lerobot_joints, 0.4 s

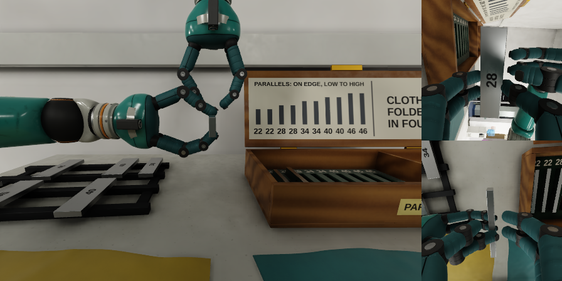R joints 115 35 -68 77 99 -100 157, 517 -3 189, -1 1 -100, 0 -100 -1, 26, tips 0 -22 145, 12 21 146, -12 21 146. L joints 63 57 -51 99 -21 39 -91, 490 3 151, 2 -100 -2, 0 -2 100, 21, tips 0 19 144, 12 -20 146, -12 -19 146. Torso joints 441. Base. Head 0 12. Camera 198 0 183, 98 0 -21, 0 -100 0
{"right_j1.pos": 114.7, "right_j2.pos": 35.2, "right_j3.pos": -68.0, "right_j4.pos": 76.5, "right_j5.pos": 98.8, "right_j6.pos": -100.0, "right_j7.pos": 157.4, "right_grip.pos": 21, "right_thumb_x.pos": 0.0, "right_thumb_y.pos": -22.2, "right_thumb_z.pos": 145.4, "right_index_x.pos": 11.5, "right_index_y.pos": 21.3, "right_index_z.pos": 146.2, "right_middle_x.pos": -11.5, "right_middle_y.pos": 20.7, "right_middle_z.pos": 146.2, "left_j1.pos": 63.3, "left_j2.pos": 56.7, "left_j3.pos": -50.7, "left_j4.pos": 98.6, "left_j5.pos": -20.8, "left_j6.pos": 38.7, "left_j7.pos": -91.4, "left_grip.pos": 17, "left_thumb_x.pos": 0.0, "left_thumb_y.pos": 19.0, "left_thumb_z.pos": 144.3, "left_index_x.pos": 11.5, "left_index_y.pos": -19.6, "left_index_z.pos": 146.0, "left_middle_x.pos": -11.5, "left_middle_y.pos": -19.4, "left_middle_z.pos": 146.2, "t1.pos": 441.0, "forward.pos": 0.0, "left.pos": 0.0, "turn_left.pos": 0.0, "pan.pos": 0.0, "tilt.pos": 12.1}

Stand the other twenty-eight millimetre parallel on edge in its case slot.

{"right_j1.pos": 114.0, "right_j2.pos": 35.4, "right_j3.pos": -68.2, "right_j4.pos": 77.3, "right_j5.pos": 98.4, "right_j6.pos": -99.4, "right_j7.pos": 157.8, "right_grip.pos": 21, "right_thumb_x.pos": 0.0, "right_thumb_y.pos": -22.3, "right_thumb_z.pos": 145.4, "right_index_x.pos": 11.5, "right_index_y.pos": 21.4, "right_index_z.pos": 146.2, "right_middle_x.pos": -11.5, "right_middle_y.pos": 20.8, "right_middle_z.pos": 146.2, "left_j1.pos": 63.3, "left_j2.pos": 56.7, "left_j3.pos": -50.7, "left_j4.pos": 98.5, "left_j5.pos": -20.8, "left_j6.pos": 38.6, "left_j7.pos": -91.3, "left_grip.pos": 5, "left_thumb_x.pos": 0.0, "left_thumb_y.pos": -10.3, "left_thumb_z.pos": 128.7, "left_index_x.pos": 11.5, "left_index_y.pos": 4.7, "left_index_z.pos": 135.9, "left_middle_x.pos": -11.5, "left_middle_y.pos": 5.8, "left_middle_z.pos": 135.2, "t1.pos": 441.1, "forward.pos": 0.0, "left.pos": -0.1, "turn_left.pos": 0.0, "pan.pos": 0.1, "tilt.pos": 12.1}
